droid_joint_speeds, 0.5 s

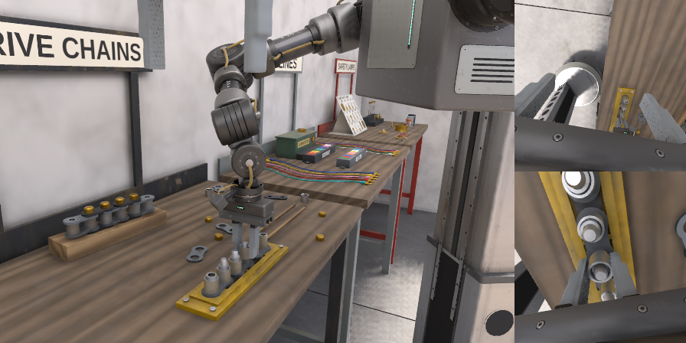R joints 72 3 -115 93 -65 -20 123, 397 -41 52, 0 0 -100, 83 -55 0, 27. L joints 140 44 -136 109 -71 30 -164, 481 380 448, -1 0 -100, 77 -64 0, 110. Torso joints 932. Base. Camera 470 760 440, -11 -96 -25, -99 11 3

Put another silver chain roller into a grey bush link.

[-0.04, -0.01, -0.02, -0.07, 0.04, -0.01, -0.06, 1.00, 0.00, 0.00, 0.00, 0.00, 0.00, 0.00, 0.00, 0.00, 0.000, 0.000, 0.000, 0.000]
